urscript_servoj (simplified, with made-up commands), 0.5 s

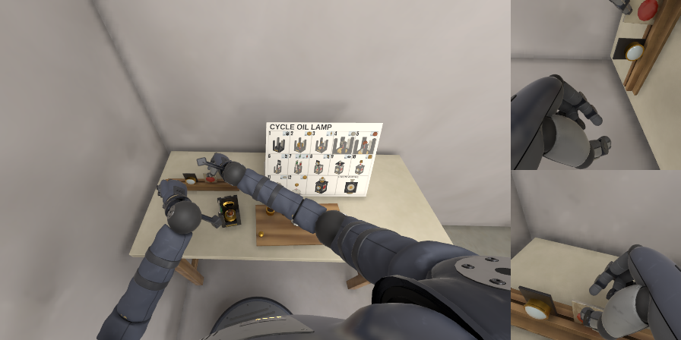R joints 34 7 -50 75 2 -45 80, 641 51 100, 23 54 -81, 96 -24 11, 8, tips 15 30 124, 16 63 125, 7 43 74, -10 40 66, -21 39 60. L joints 8 12 -36 116 -37 -86 4, 498 187 157, 24 66 -71, -97 24 -10, 6, tips 15 -32 124, 15 -63 125, 6 -43 74, -10 -41 66, -22 -39 59. Torso joints 842. Camera 124 -17 708, 61 -14 -78, -22 -97 0
right: servoj([0.5993, 0.1275, -0.8773, 1.3078, 0.0308, -0.7866, 1.4033])
right: rq_move(235)
right: set_thumb([0.015, 0.030, 0.124])
right: set_index([0.016, 0.063, 0.125])
right: set_middle([0.007, 0.043, 0.074])
right: set_ring([-0.010, 0.040, 0.066])
right: set_little([-0.021, 0.039, 0.060])
left: servoj([0.1415, 0.2085, -0.6201, 2.0270, -0.6512, -1.4931, 0.0690])
left: rq_move(238)
left: set_thumb([0.015, -0.032, 0.124])
left: set_index([0.015, -0.063, 0.125])
left: set_middle([0.006, -0.043, 0.074])
left: set_ring([-0.010, -0.041, 0.066])
left: set_little([-0.022, -0.039, 0.059])
set_torso([0.842])

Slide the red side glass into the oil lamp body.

right: servoj([0.5855, 0.1057, -0.8739, 1.2486, -0.0004, -0.7401, 1.4159])
right: rq_move(255)
right: set_thumb([0.015, 0.035, 0.124])
right: set_index([0.016, 0.058, 0.125])
right: set_middle([0.007, 0.043, 0.073])
left: set_index([0.015, -0.062, 0.125])
left: set_ring([-0.010, -0.041, 0.065])
